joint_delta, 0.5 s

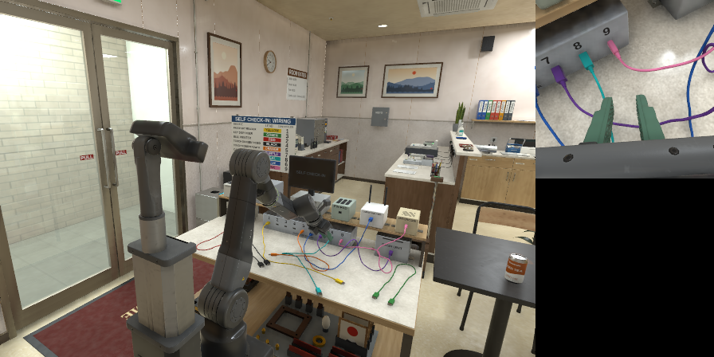R joints 3 25 97 -33 25 48, 619 -131 97, 58 -26 -78, -41 -91 0, 26. Torso joints 331. Base. Camera -555 -516 656, 83 50 -24, 51 -86 2

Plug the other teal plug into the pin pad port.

R478486559315606861500 B500500500
